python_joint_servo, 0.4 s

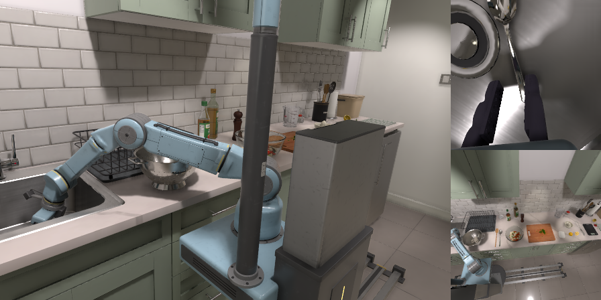R joints -39 69 -1 64 3 30 154, 625 465 772, 26 29 -92, 75 -66 0, 26. Torso joints 513. Base. Camera -441 653 1351, 68 -67 -29, -69 -72 5
arm.servo_j([-0.679, 1.196, -0.017, 1.108, 0.054, 0.525, 2.688])
arm.gripper.move(0.026)
torso.move(0.513)
base.move(0.000, 0.000, 0.000)

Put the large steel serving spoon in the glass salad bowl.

arm.servo_j([-0.687, 1.035, -0.039, 1.209, 0.052, 0.597, 2.660])
